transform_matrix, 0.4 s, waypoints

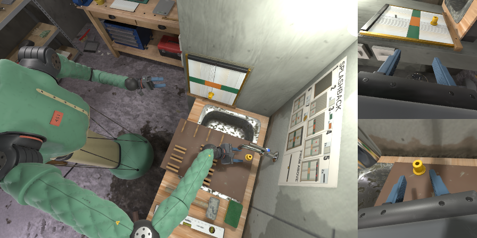R 1006 -268 75, 86 -13 -50, -15 -99 0, 50. L 613 238 197, 99 -12 0, 1 8 -100, 70. Base. Camera 735 -379 1053, -5 38 -93, 99 -12 -10
right matrix: 0.493 -0.154 0.857 1.006 -0.077 -0.988 -0.133 -0.268 0.867 -0.001 -0.499 0.075; gripper: 0.050
left matrix: -0.119 0.009 0.993 0.613 -0.989 0.082 -0.119 0.238 -0.083 -0.997 -0.001 0.197; gripper: 0.070
base: 0.000 0.000 0.000

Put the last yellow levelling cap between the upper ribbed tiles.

right matrix: 0.494 -0.154 0.856 1.027 -0.077 -0.988 -0.133 -0.273 0.866 -0.001 -0.500 0.073
left matrix: -0.119 0.010 0.993 0.612 -0.989 0.081 -0.120 0.239 -0.082 -0.997 0.000 0.198
